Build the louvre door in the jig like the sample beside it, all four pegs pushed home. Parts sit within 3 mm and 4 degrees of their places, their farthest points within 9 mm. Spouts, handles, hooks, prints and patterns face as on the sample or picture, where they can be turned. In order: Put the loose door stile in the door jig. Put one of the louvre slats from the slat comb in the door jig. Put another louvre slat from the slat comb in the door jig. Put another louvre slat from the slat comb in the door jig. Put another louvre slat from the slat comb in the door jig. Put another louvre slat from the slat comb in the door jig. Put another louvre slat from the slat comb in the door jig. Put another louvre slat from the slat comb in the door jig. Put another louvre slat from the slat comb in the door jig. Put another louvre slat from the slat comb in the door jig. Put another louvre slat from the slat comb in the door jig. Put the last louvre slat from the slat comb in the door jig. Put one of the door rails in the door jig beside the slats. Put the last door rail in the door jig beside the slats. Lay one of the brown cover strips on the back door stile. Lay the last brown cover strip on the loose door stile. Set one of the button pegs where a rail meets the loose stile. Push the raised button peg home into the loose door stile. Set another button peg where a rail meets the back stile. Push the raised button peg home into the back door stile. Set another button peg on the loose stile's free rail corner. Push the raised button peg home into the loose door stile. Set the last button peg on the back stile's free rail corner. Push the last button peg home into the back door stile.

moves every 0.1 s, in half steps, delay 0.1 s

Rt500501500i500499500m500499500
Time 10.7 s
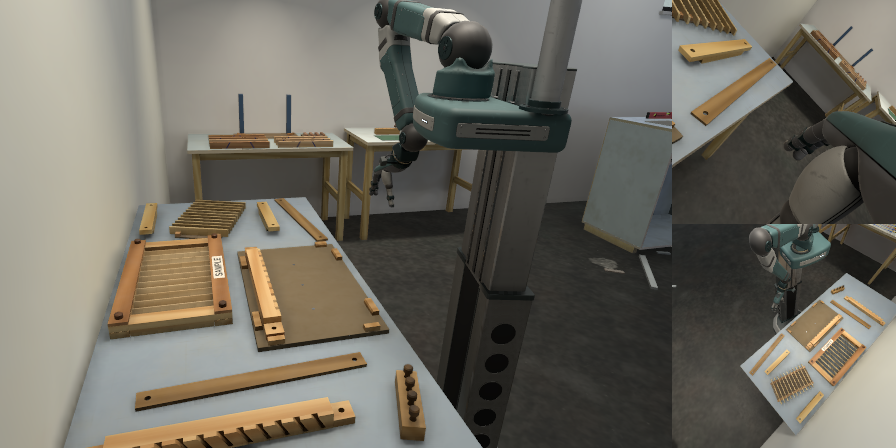C522 R541607580499600500461500592096t515488623i521606624m504606625e539477594

R504496511500506500500t500512501i500488501m500488500
R511490528500514503500t500512501i500486501
R520482553501524506500t500514501i500487500m500488500
R529474575501532508500t500512500i500488500m500488500
R535468589502536511500t500512500i500489500m500488500
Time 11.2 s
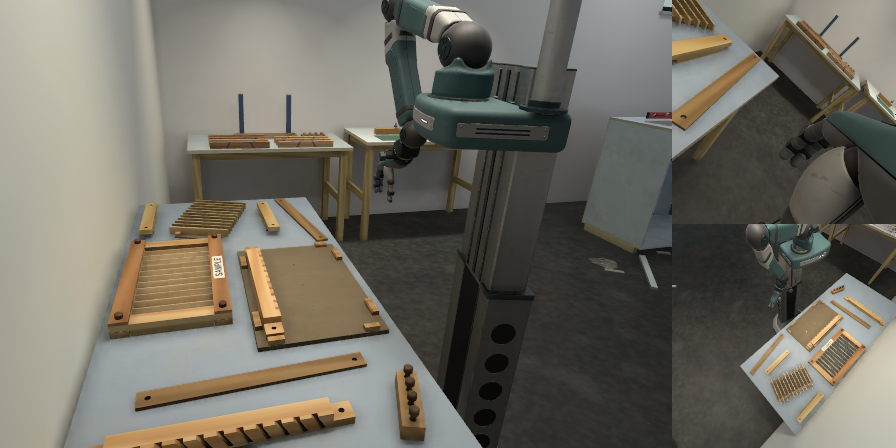C522 R545603592494600501478498598066t515506625i521586625m504588625e547470595

R539464600503538512500t500505500i500495500m500489500
R541462604503536512500t500504500i500496500m500495500
R541462604503534512500m500499500
R541464604505532514500t500512499i500492499m500498499
R543464605505532514500t500503500i500497500m500498500
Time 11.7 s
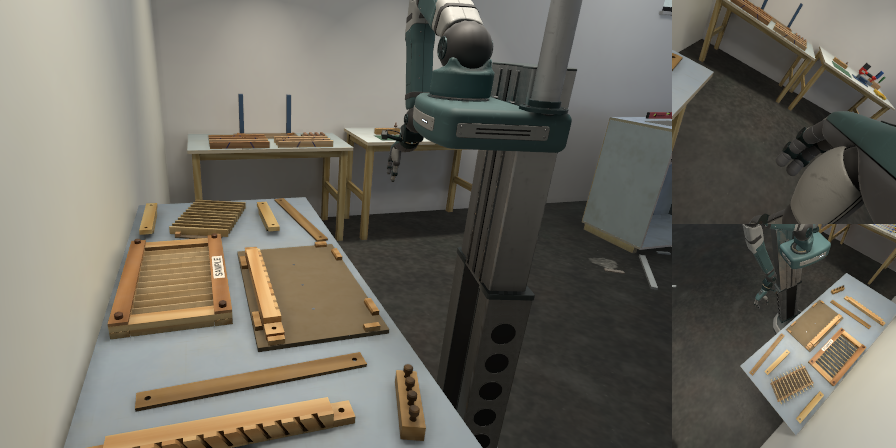C522 R554593618483598507510495599047t515517624i521577625m504580625e562457592

R544464604505530514500t501511499i500493499m500495499
R544462604506528512500t500496500i500504500m500500501
R543462603506526512500m500501500
R541462604506524512500
R541464604506524512500
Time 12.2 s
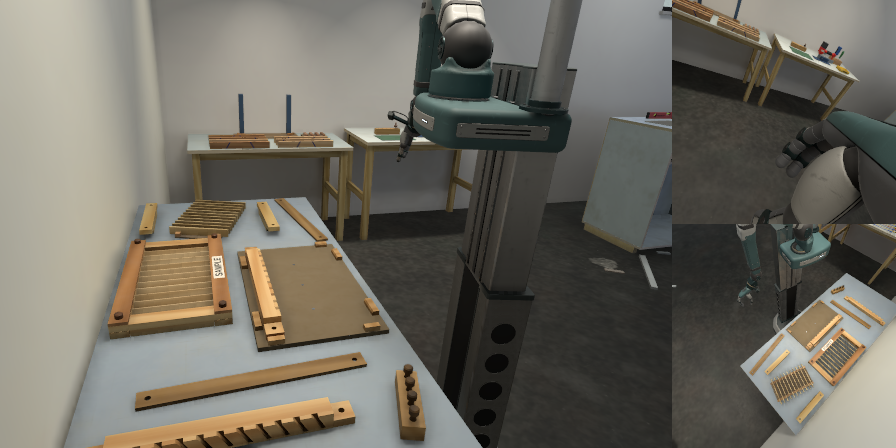C522 R564584645474595516533493594051t515514624i521580625m504580625e571451589

R541464604506522512500
R543464603508522513500
R541464601508522513500
R541464601508522513500
R541464601508520513500
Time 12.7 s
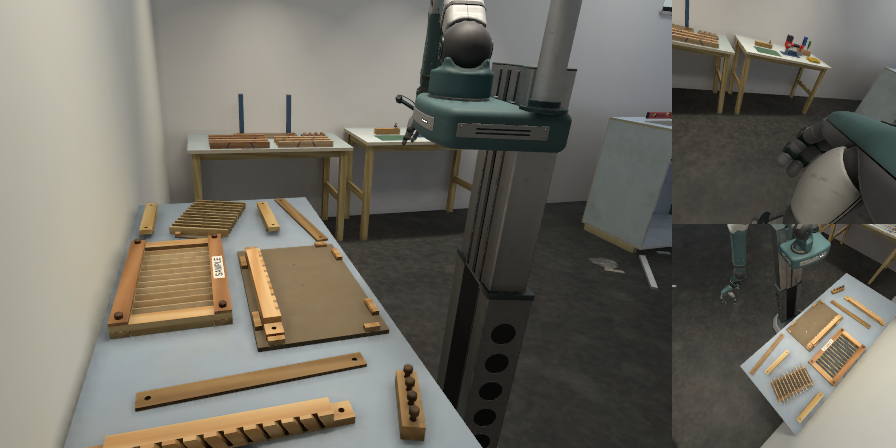C522 R573575670468591525550494586051t515514624i521580625m504580625e576452590

R543464603508520513500
R543464603508518513500
R541464601508518513500
R541464601508518513500
R541464601509518514500
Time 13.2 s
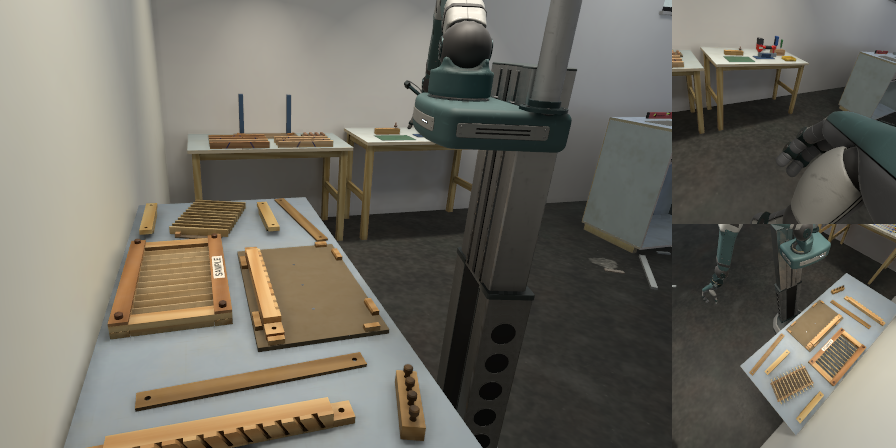C522 R582566697462585536564496577051t515514624i521580625m504580625e580460594

R541464604509518514500
R541466599508516513500
R538468592509514512500
R530474573508512509500
R520484550505508506500
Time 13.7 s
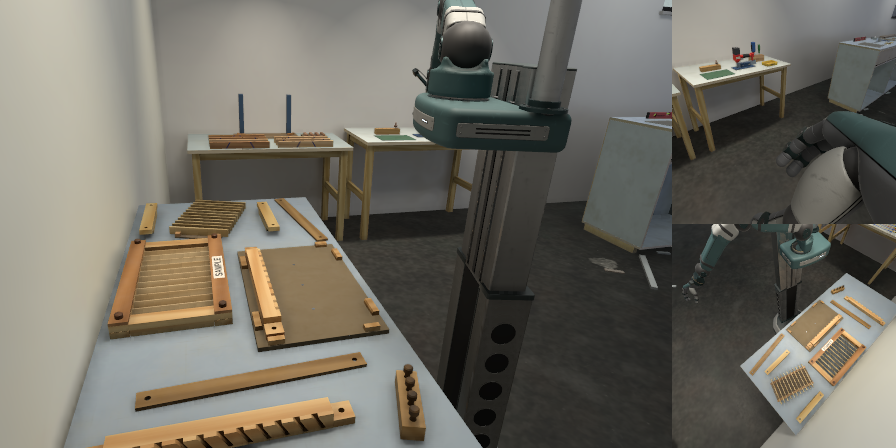C522 R592557722458578547574500567051t515514624i521580625m504580625e583475599

R512492527
R507496510502502501500
hold
hold
hold
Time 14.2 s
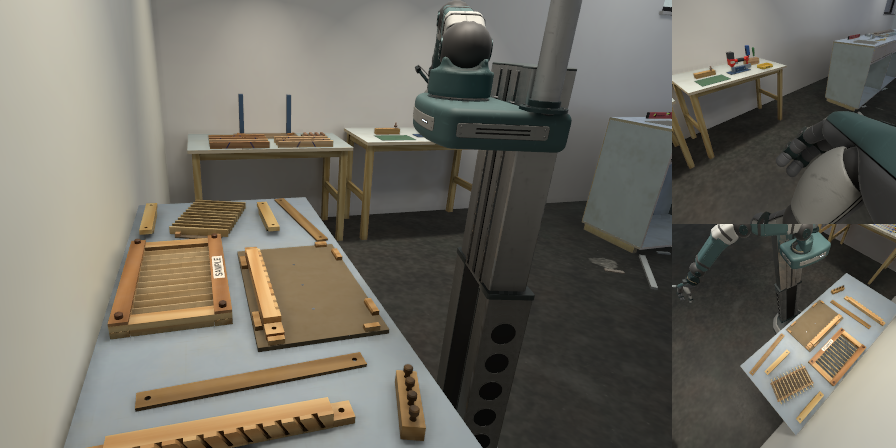C522 R593556725458577548575500566051t515514624i521580625m504580625e584479600

R500502500
R500508500e500508500
R498518499e500516500
R498528499e500526500
R500534500e500534500
R500542500e500540500
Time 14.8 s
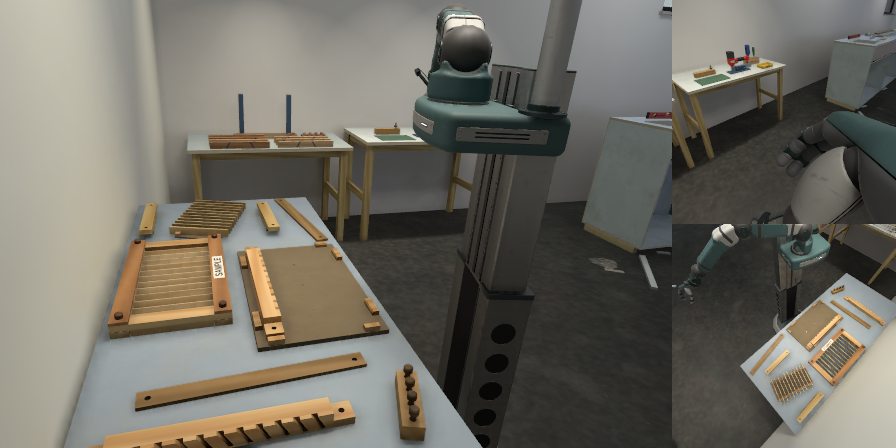C522 R593560725458577548575500566051t515514624i521580625m504580625e584484600

R500546500e500544500
R500546500e500544500
R500540500e500540500
R500534500e500536500
R500536500e501538498
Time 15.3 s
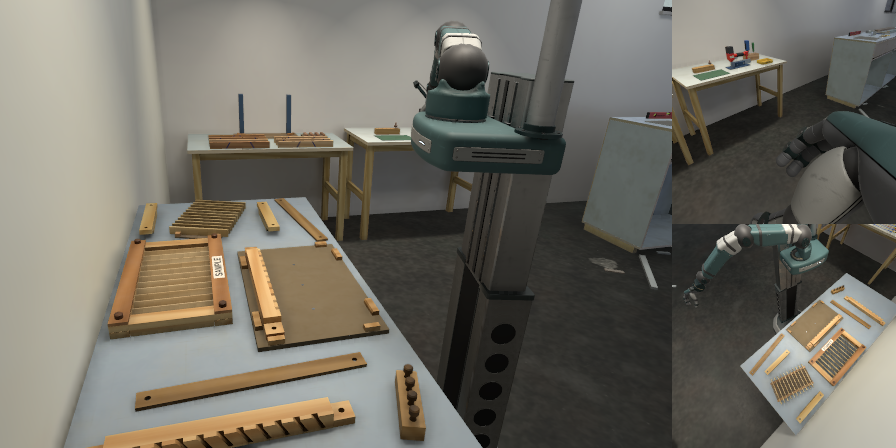C522 R593572725458577548575500566051t515514624i521580625m504580625e584494601

R500540500e500542500
R500544500e500542500
R500538500e500536500
R501528498e500530500
R501532498e500534497
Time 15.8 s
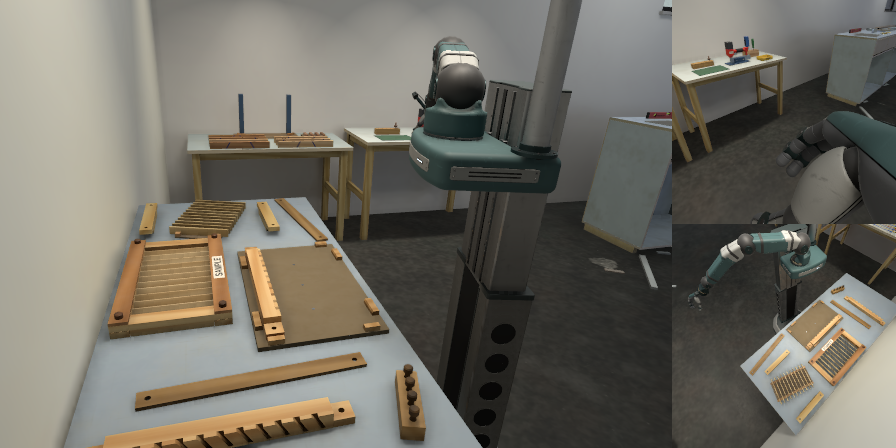C522 R593582725458577548575500566051t515514624i521580625m504580625e584504601

R500542500e500544500
R498546499e500544500
R500546500e500544500
R500544500e500544500
R500538500e500540500
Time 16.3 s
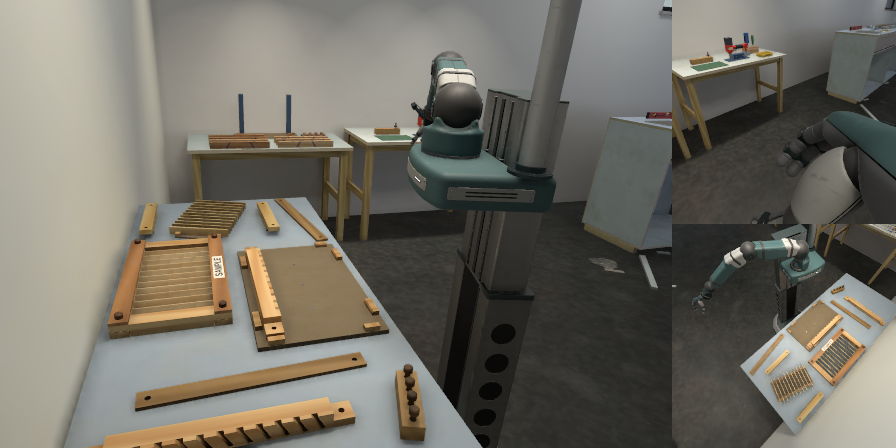C522 R593592725458577548575500566051t515514624i521580625m504580625e584515601

R500536500e500536500
R500534500e500534500
R500534500e500534500
R500532500e501534498
R500538500e500538500
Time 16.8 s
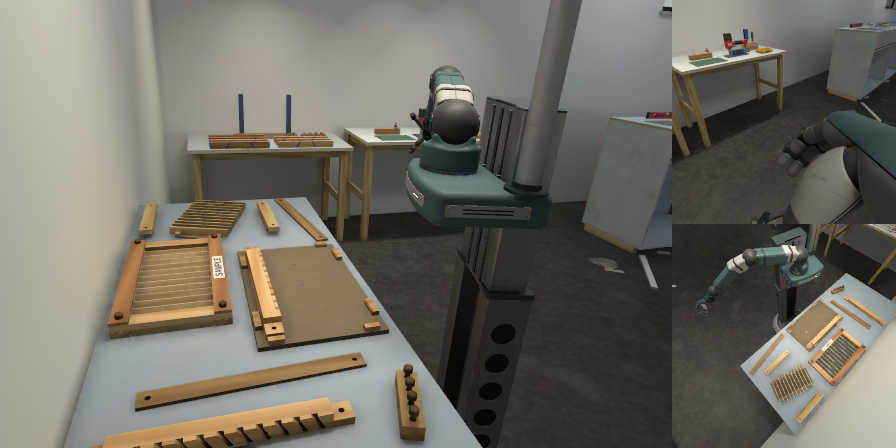C522 R593602725458577548575500566051t515514624i521580625m504580625e584524601

R500536500e500536500
R500532500e500532500
R500528500e500530497
R500538497e500536500
R498540499e500538500
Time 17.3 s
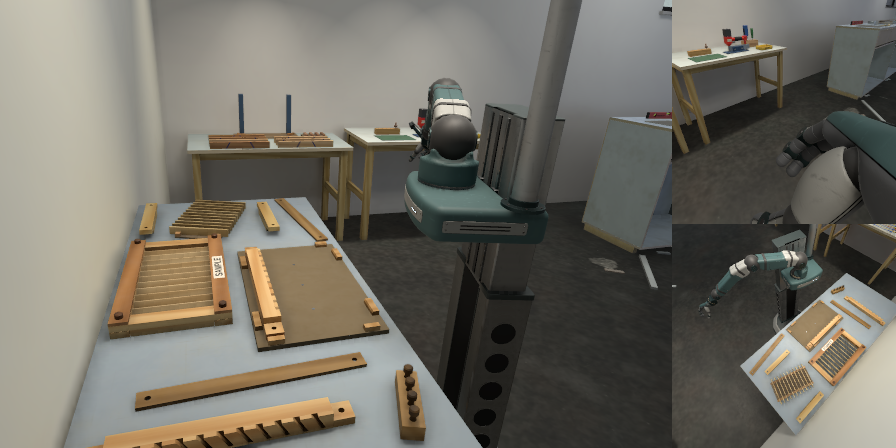C522 R593610725458577548575500566051t515514624i521580625m504580625e584533601

R500536500e500536500
R500534500e500536500
R501536498e500538500
R500540500e500542500
R500542500e500542500
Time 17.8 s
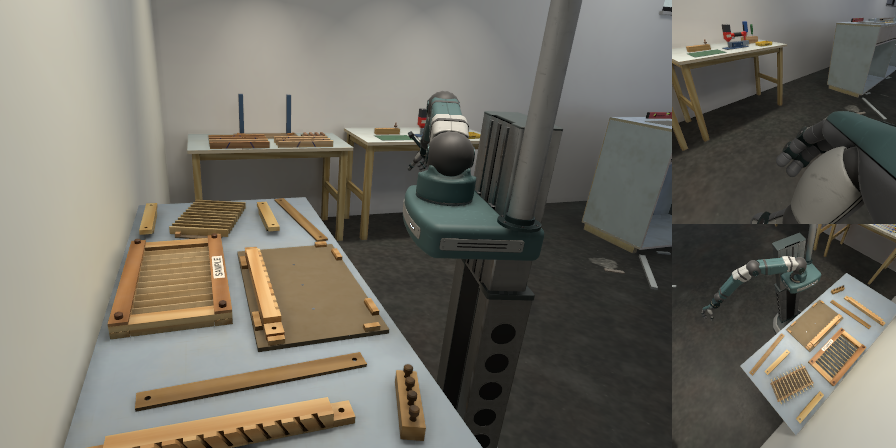C522 R593620725458577548575500566051t515514624i521580625m504580625e584543600

R500542500e500542500
R500536500e500538500
R500528500e500532497
R500518500e500522497
R500510500
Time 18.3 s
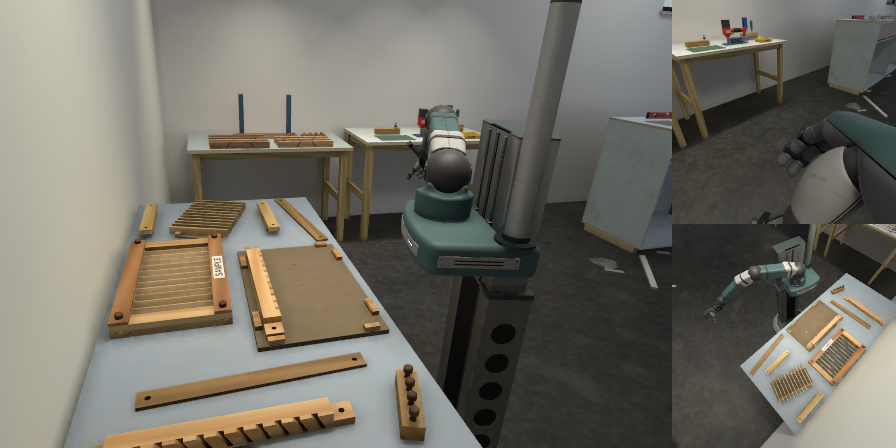C522 R593629725458577548575500566051t515514624i521580625m504580625e584552600

hold
hold
hold
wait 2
B500500503
B499500509
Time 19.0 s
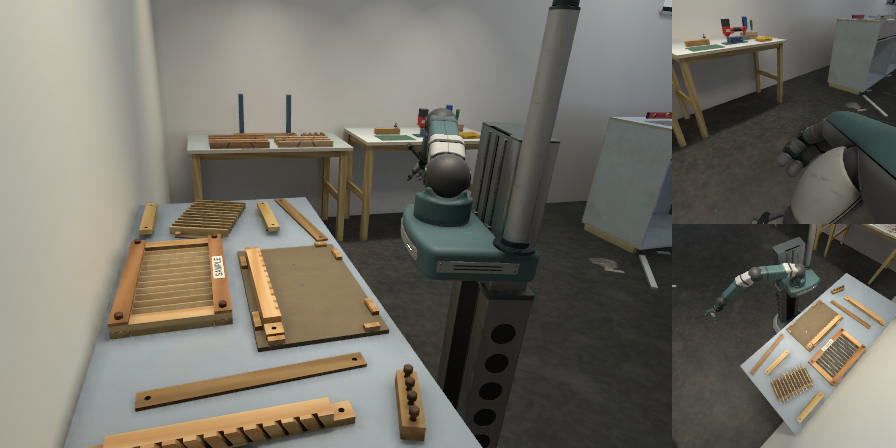C522 R593630725458577548575500566051t515514624i521580625m504580625e584552600

B498500516
B498500522
R498500499 B497500527
B497500533
R498500499 B496500539
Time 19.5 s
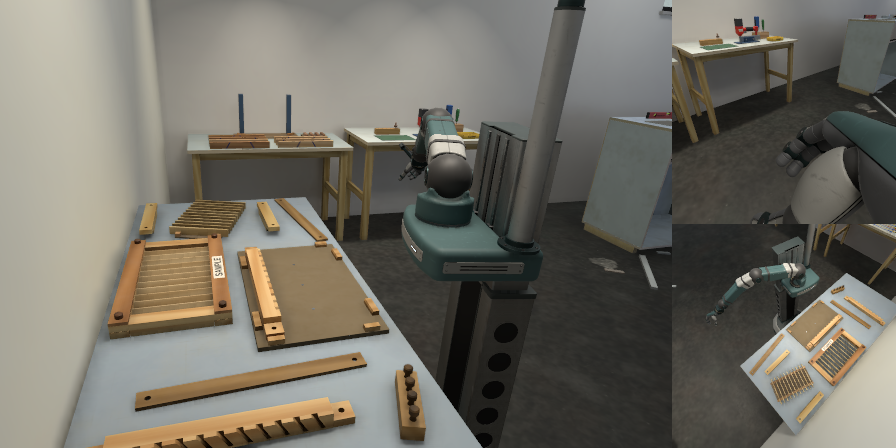C522 R579630725454577545570500571051t515514624i521580625m504580625e578552600

B496500545
B495500550
R498500499 B494500555
B494500560
B494500565
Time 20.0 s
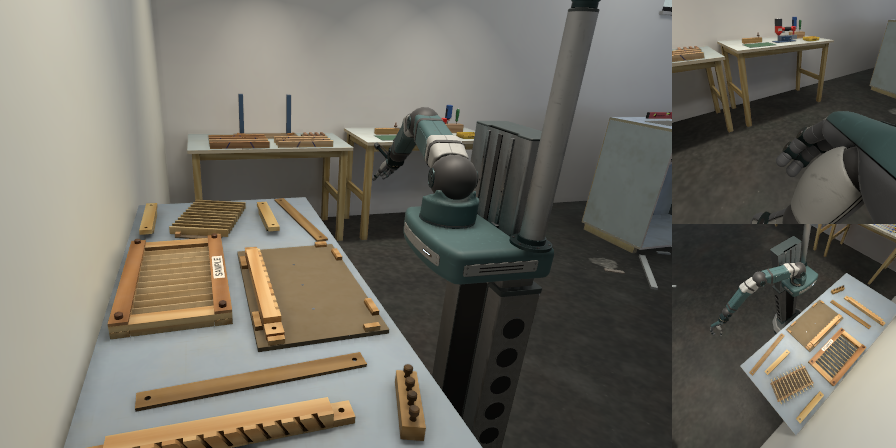C522 R546630720447577536557500582051t515514624i521580625m504580625e566552597

B493500569
R497500500 B492500572
B492499576
B492499580
B492499582
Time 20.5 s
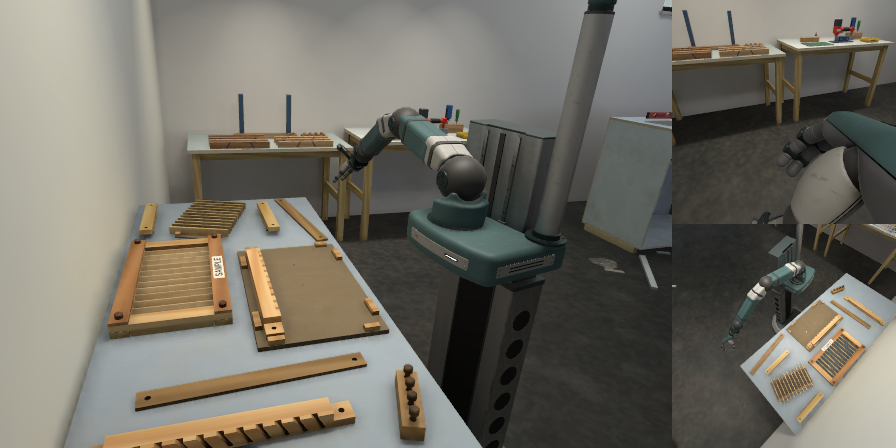C522 R494630701439577520531500595051t515514624i521580625m504580625e550552590

B492499584
B491499587
R498500499 B491499589
B491499590
B491499591
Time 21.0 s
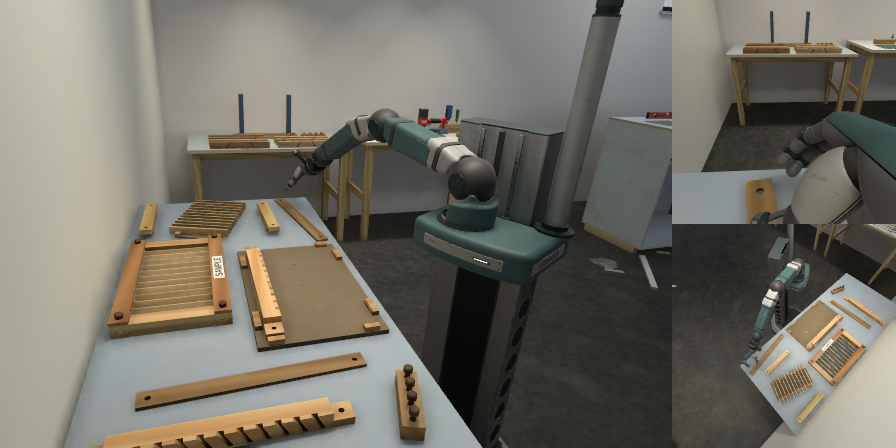C522 R452630670436577502504500600051t515514624i521580625m504580625e534552576

B491499592
B491499592
B491499591
B491499589
B491499588
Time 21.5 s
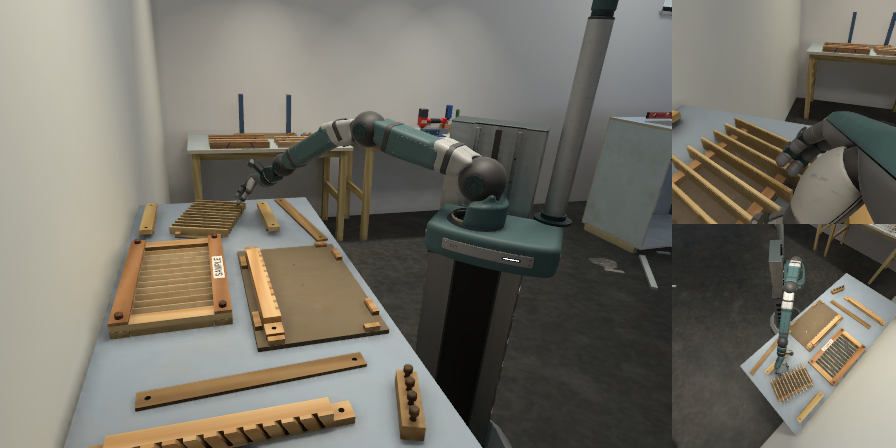C522 R415630619439577482472500596051t515514624i521580625m504580625e523552557

B491499587
B491499585
B492499582
B492499580
B493499577
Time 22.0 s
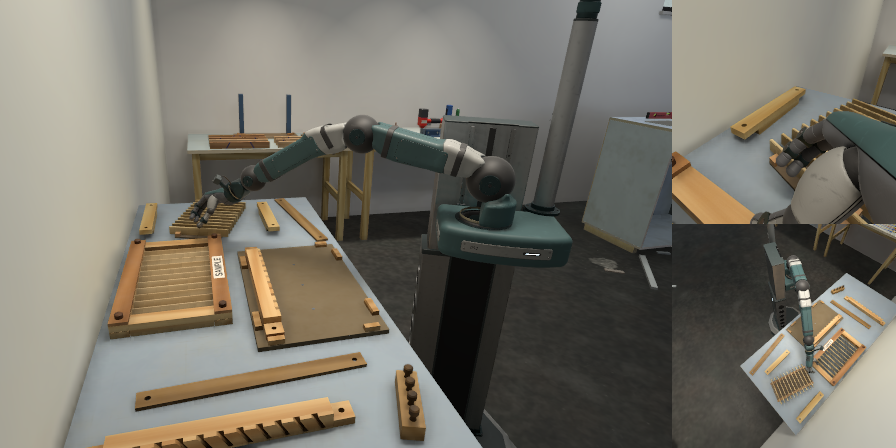C522 R396630558448577463442500581051t515514624i521580625m504580625e519552537

B493499573
R502500501 B493499569
B493499564
B494499560
B495499555
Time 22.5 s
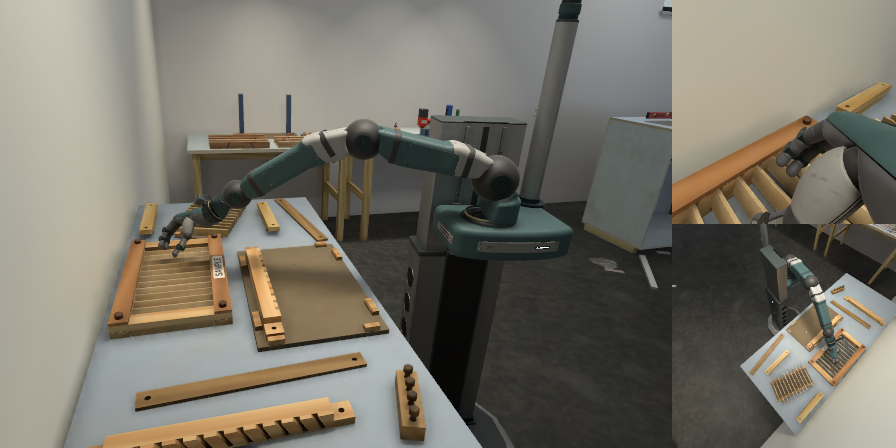C522 R395630516457577452425500567051t515514624i521580625m504580625e520552521

B495499551
R500500500 B496499545
B496500539
B497500534
R500500500 B497500529
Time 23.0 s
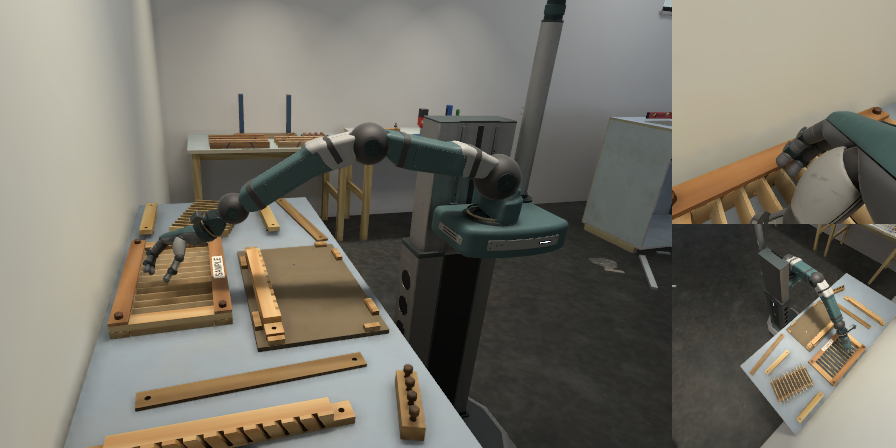C522 R401630483467577445415500553051t515514624i521580625m504580625e523552511

B498500523
B499500516
R500500503 B499500510
B500500504
B505500501
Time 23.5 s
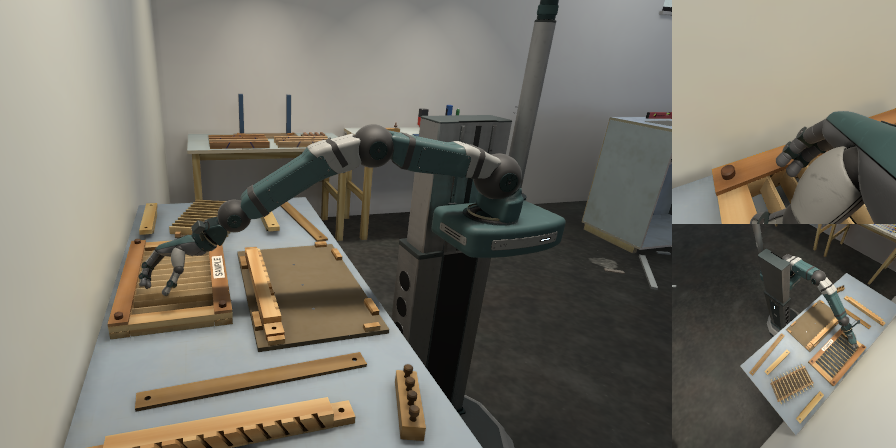C522 R404630473469577444412500548051t515514624i521580625m504580625e524552507

B513500500
B521500500
B529500501
B538500502
B546500503
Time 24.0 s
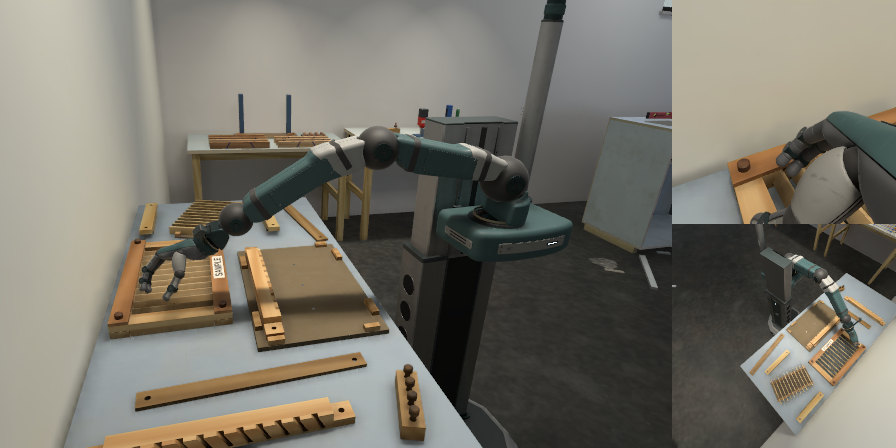C522 R408630464469577444413500549051t515514624i521580625m504580625e528552497

B552500503
B558500503
B563500502
B568500501
B571500501
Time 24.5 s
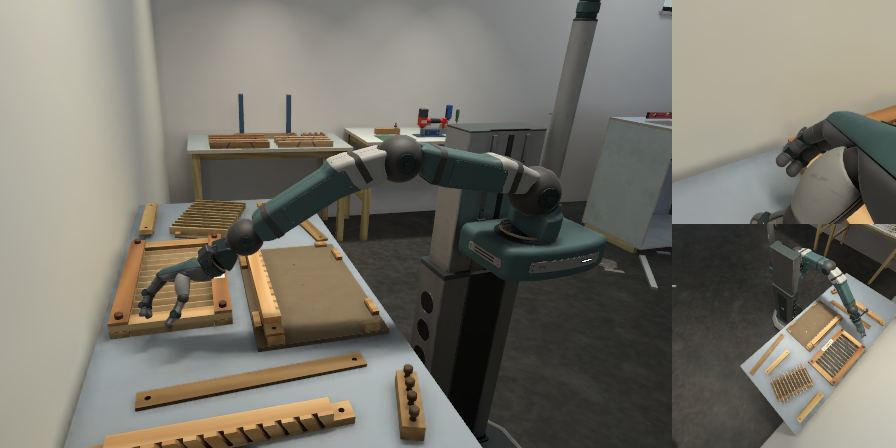C522 R418630438469577444412500548051t515514624i521580625m504580625e539552468

B574500501
B575500501
B575500501
B574500501
B573500501
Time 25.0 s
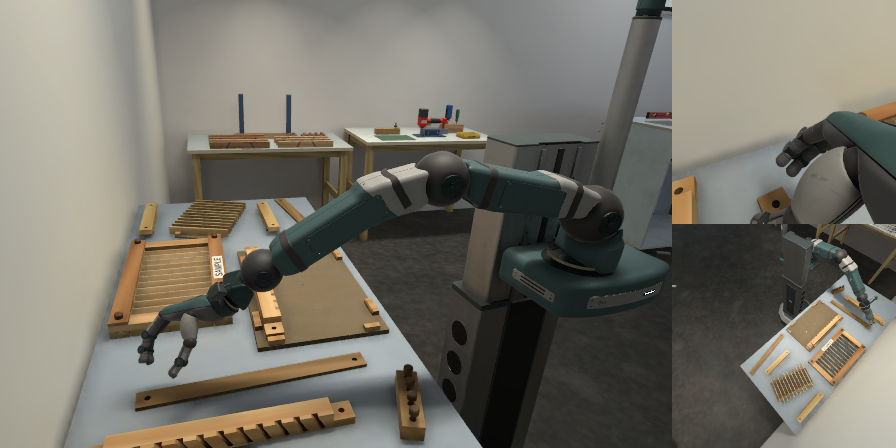C522 R432630402469577444412500548051t515514624i521580625m504580625e553552433

B570500501
B566500501
B562500500
B557500500
B550500500
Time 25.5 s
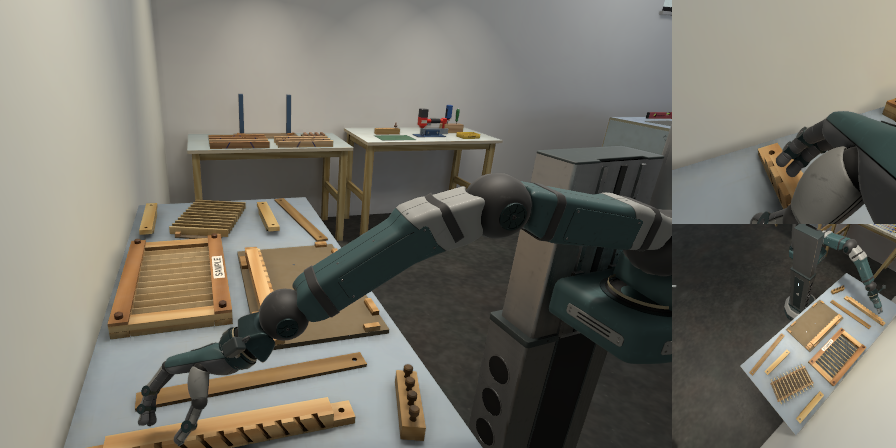C522 R446630367469577444412500548051t515514624i521580625m504580625e566552402

B543500501
B536500501
B528500500
B519500500
B510500500
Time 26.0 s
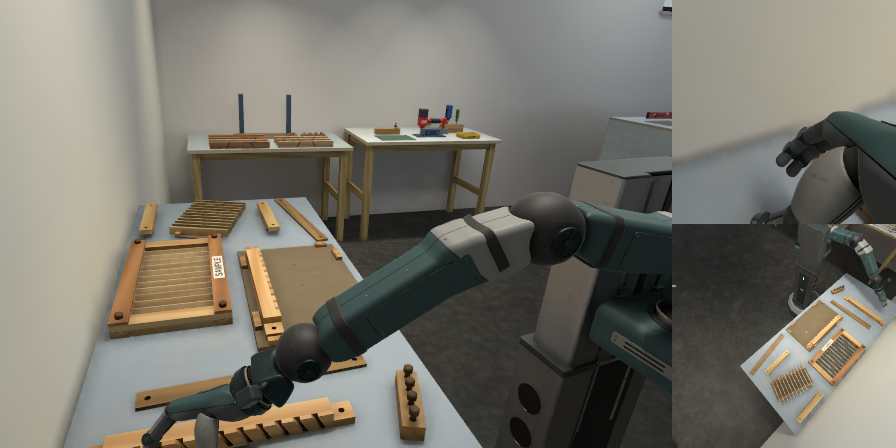C522 R452630351470577444412500548051t515514624i521580625m504580625e572552385

B505500497
B508500491
B516500482
B526500474
R500498497 B535499467
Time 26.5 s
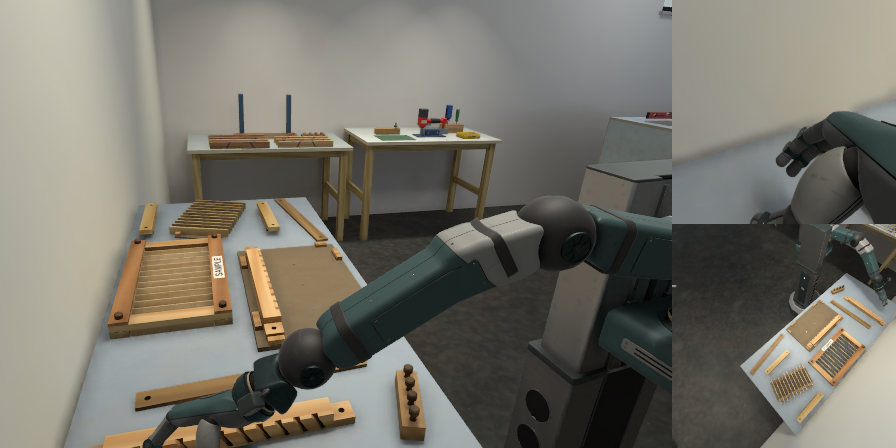C522 R452630352467577445414500551051t515514624i521580625m504580625e573552382

R499498502 B543499460
B551498453
R500500500 B557498447
B563497441
B567496437
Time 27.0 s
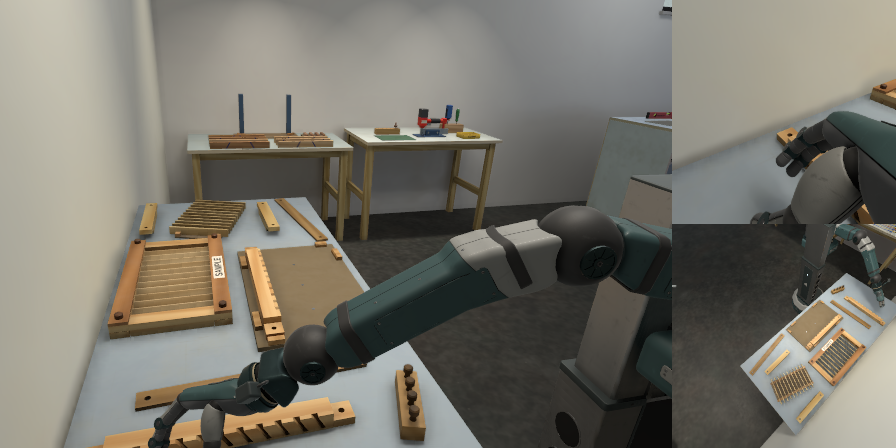C522 R452630361460577450423500563051t515514624i521580625m504580625e576552370

B571496433
R500500500 B573496433
B574495432
B574495430
B573495432
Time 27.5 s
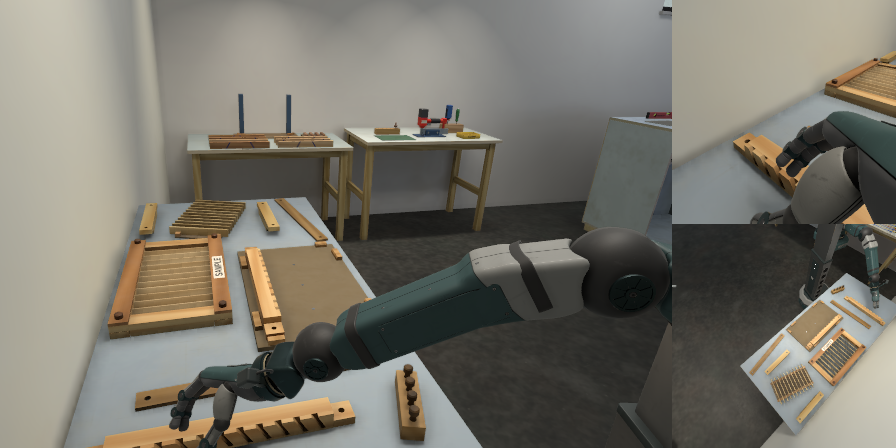C522 R454630376448577463443500582051t515514624i521580625m504580625e577552353

B571496436
B567496438
B562496442
B557497447
B551497454
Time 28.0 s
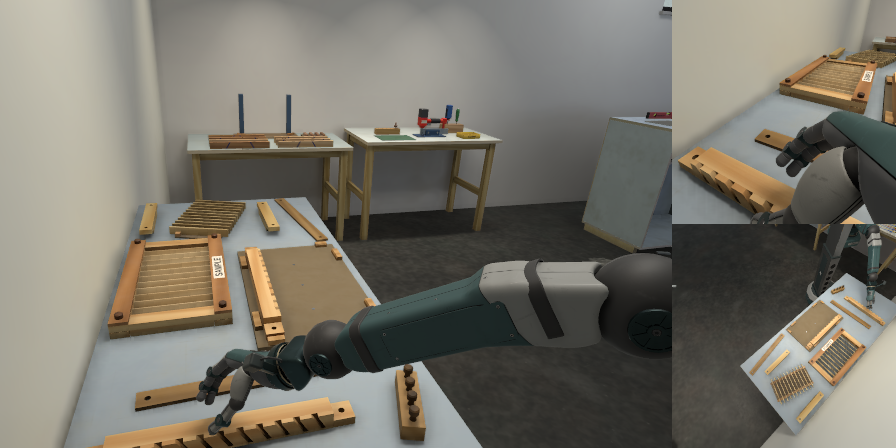C522 R459630386441577475462500592051t515514624i521580625m504580625e574552338

B543498461
R502500501 B535498468
R500500500 B526499477
B517499485
R500500497 B508499493
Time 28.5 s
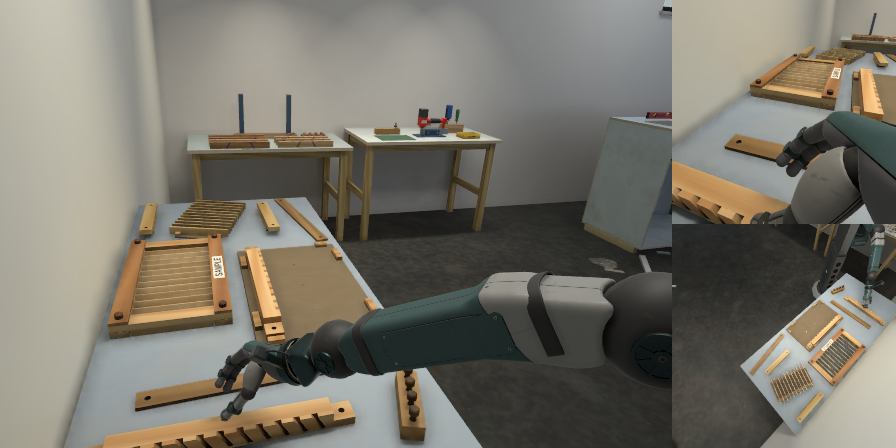C522 R462630390439577481471500596051t515514624i521580625m504580625e571552330

hold
R500500500
hold
hold
hold
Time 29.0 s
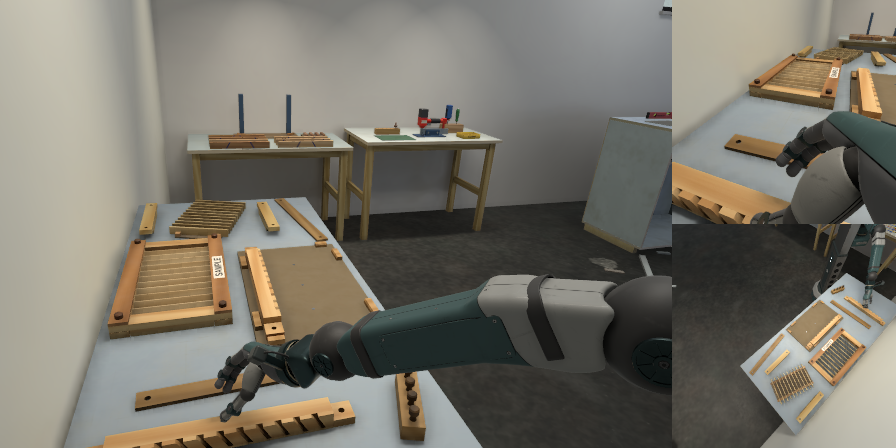C522 R462630390439577482472500596051t515514624i521580625m504580625e571552330

hold
hold
hold
R500514500 B500500500
R499532502
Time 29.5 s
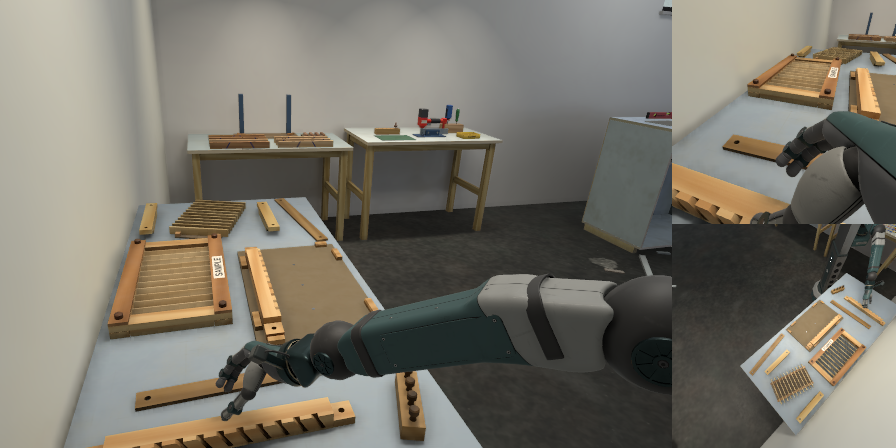C522 R462632390439577482472500596051t515514624i521580625m504580625e571553330

R498550503
R495554504
R499552502
R500542500
R500534500
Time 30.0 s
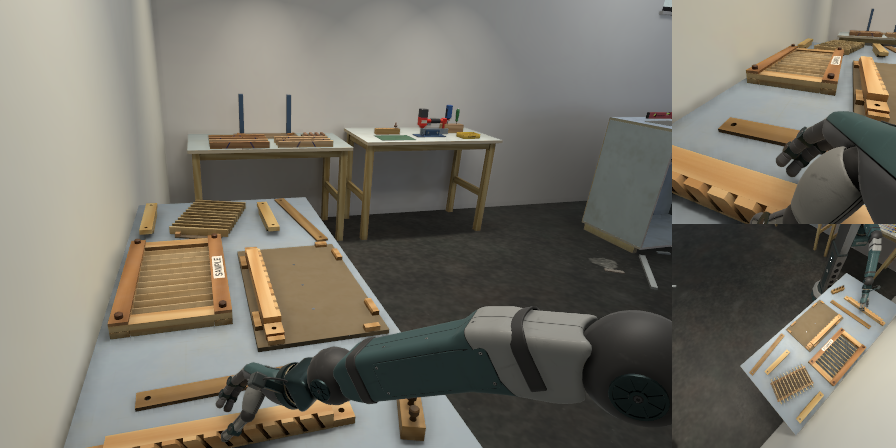C522 R461643391439577482472500596051t515514624i521580625m504580625e569563331

R500526500
R502516501
hold
hold
hold
Rt500506500i500495500m500495500
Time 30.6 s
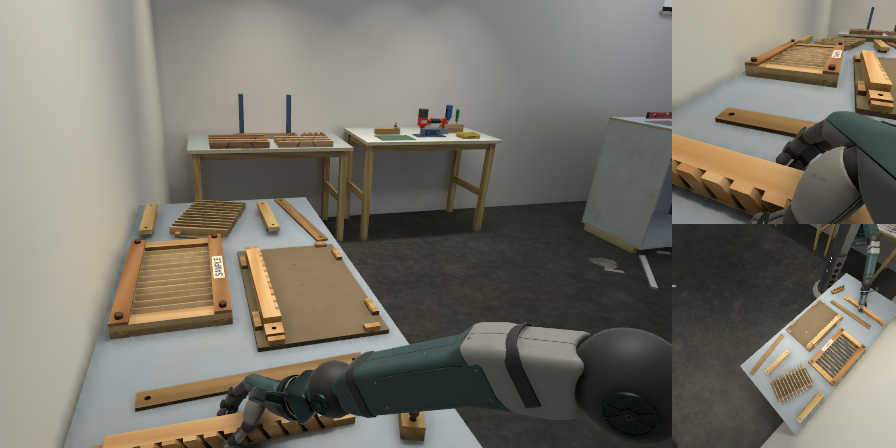C522 R461647391439577482472500596051t515514624i521580625m504579625e569567331

hold
Rm500495500
Rt500504500i500496500m500495500
Rt500499500i500496500m500496500
Rt500498500m500496500
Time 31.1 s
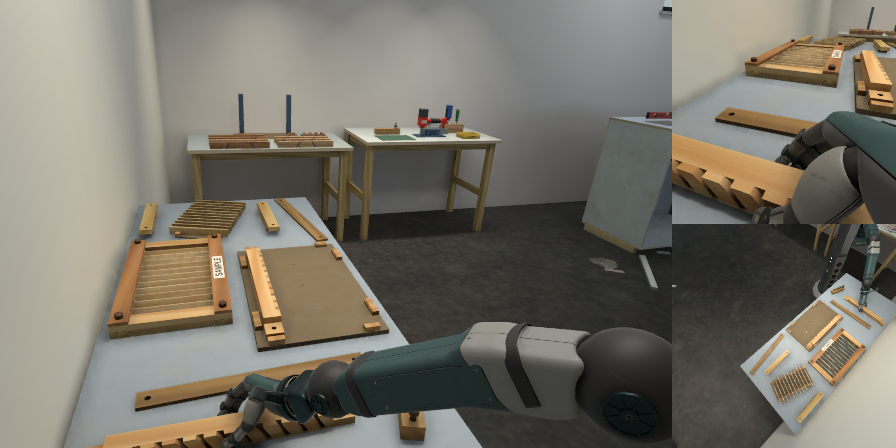C522 R461647391439577482472500596039t515519624i521573625m504572625e569567331

Ri500496500m500501500
Rm500501500
Ri500496500
Rt500505500i500499500m500498500
Rt501516498i500493499m500495499
Rt502526494i499487496m500492497
R500490500t502527493i499483495m500492497
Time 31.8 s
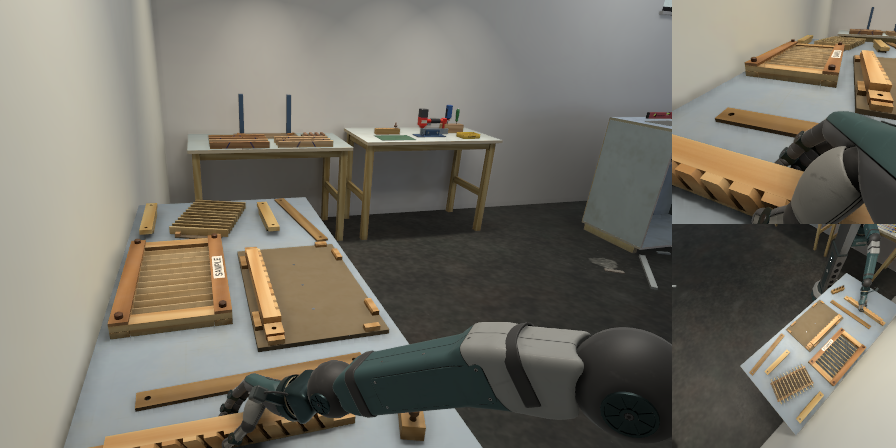C522 R461647391439577482472500596035t515521624i521570625m504570625e569567331

R500474500t502527492i499481494m500490497
R498450499t503526493
R501428498
R505412494502496494500
R512406487506488485500
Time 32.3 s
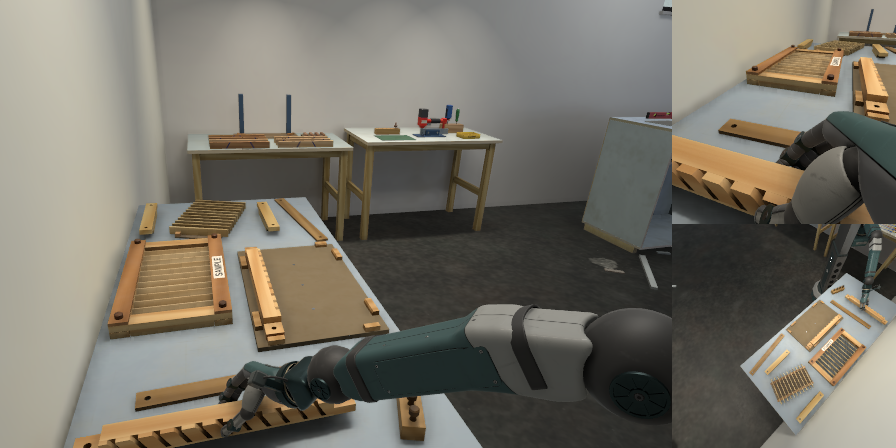C522 R461636391439577482472500596034t515521624i520569625m504570625e570556330

R517414478510482477500
R519428475509478472500
R521442473509476472500
R522448471509474472500
R522448471507472470500
